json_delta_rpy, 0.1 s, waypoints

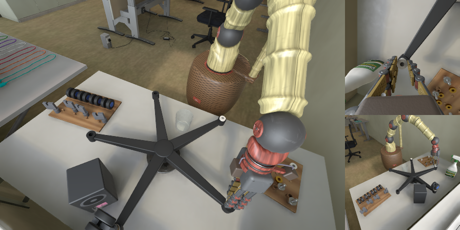R 632 443 166, 19 14 -97, -79 -57 -23, 26. Base. Camera 851 361 679, -48 -41 -78, -70 71 6

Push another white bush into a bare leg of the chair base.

{"arm": {"position": {"x": 1.5, "y": 0.0, "z": -4.3}, "rotation": {"roll": -0.1, "pitch": -0.3, "yaw": 0.0}, "grip": 0.00}, "base": {"forward": 0.9, "left": -0.3, "turn_left": 0.0}}
